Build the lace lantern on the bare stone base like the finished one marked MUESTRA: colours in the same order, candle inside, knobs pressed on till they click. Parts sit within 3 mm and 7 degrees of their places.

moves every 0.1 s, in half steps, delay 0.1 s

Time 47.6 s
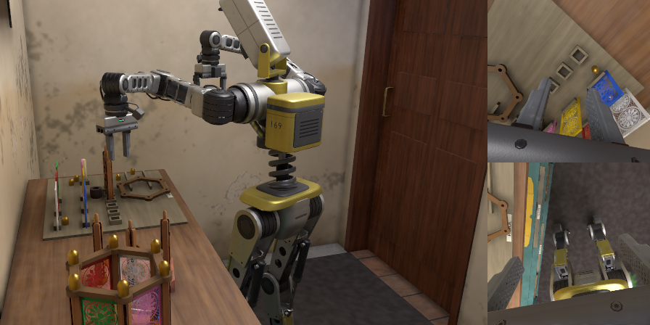C518 R470580692500600500573500568110e525540736 L406606593501600499431500427040e435562661

L452500594501496501500
L452502591
L453506590501496501500
L462510573
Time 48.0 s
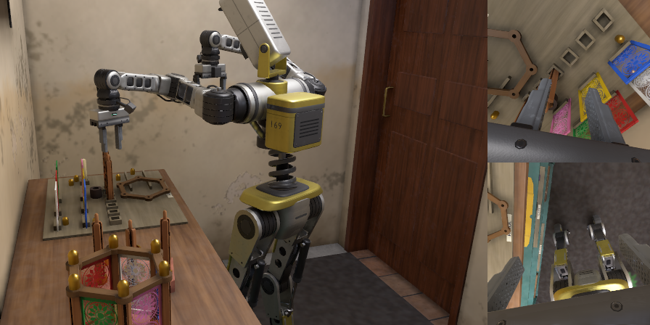C518 R470580692500600500573500568110e525540736 L396607614500600500433500425040e444565667

L477518545
L490518518
L497510506
hold
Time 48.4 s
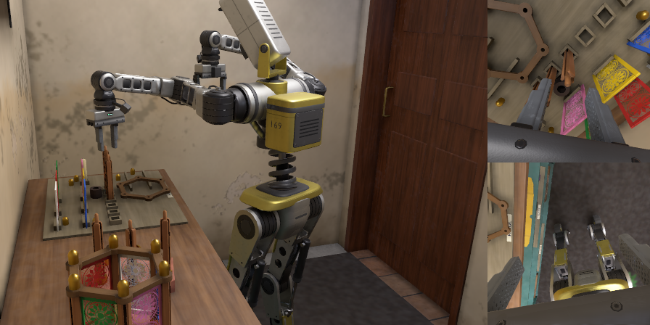C518 R470580692500600500573500569110e525540736 L391610623500600500434500425040e446567668

hold
hold
L499510499501498499500
L499524499
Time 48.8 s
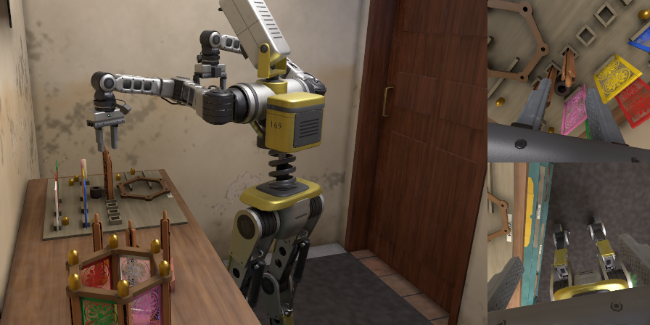C518 R470580692500600500573500568110e525540736 L391612623500600501435501424040e446567668

L497542500500498500500
L500556500
L500558500
L500552500
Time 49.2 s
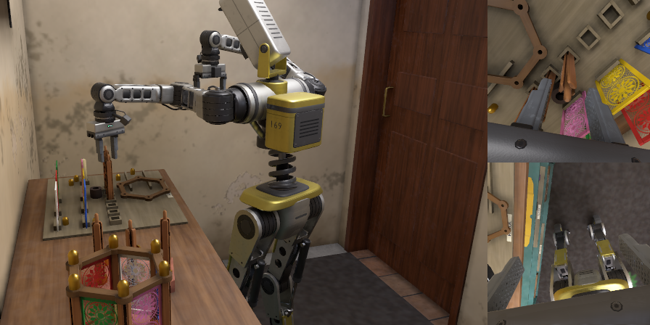C518 R470580692500600500573500568110e525540736 L391623623500600501435501424040e446573668

L500540500
L501526501
L501512501
hold
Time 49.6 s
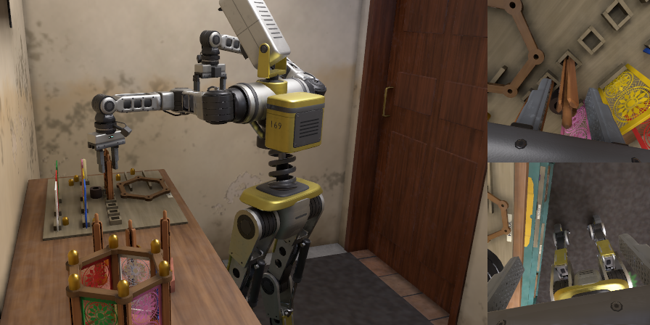C518 R470580692500600500573500568110e525540736 L391628623500600501435501424040e447576668

hold
L500500500500500500460
hold
hold
hold
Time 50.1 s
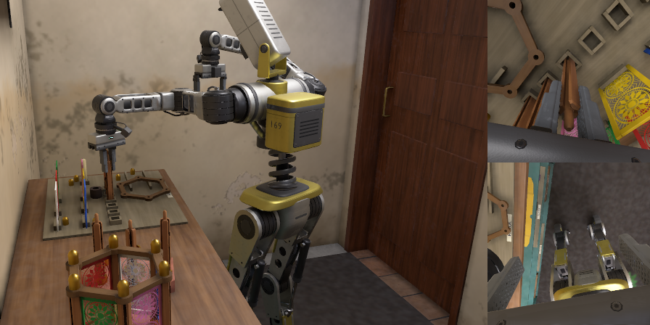C518 R470580692500600500573500568110e525540736 L391628623500600501435501424018e447576668

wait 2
L500482500
L500464494
L506450477500494500500
L509448455499490499500
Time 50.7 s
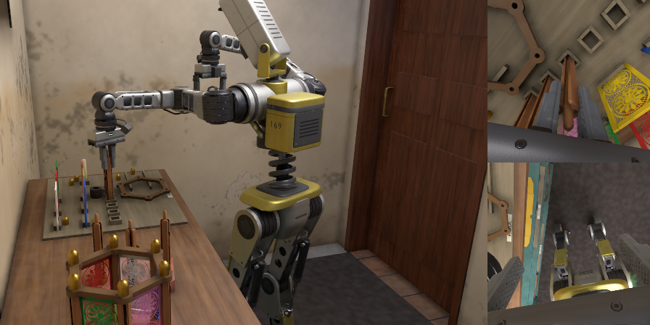C518 R470580692500600500573500568110e525540736 L391623622500600501436501424018e446573668

L515462430499484499500
L521482407500478500500
L523492397500476500500
L523494394500476500500
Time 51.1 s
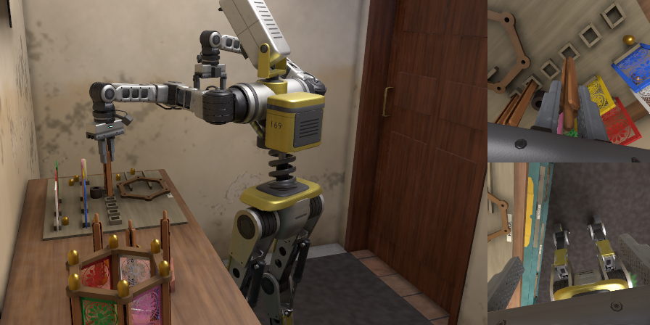C518 R470580692500600500573500568110e525540736 L396616602500600501449501414018e435570661

L523496394500476500500
L524496396499478499500
L526494394497478500500
L523494394499476501500
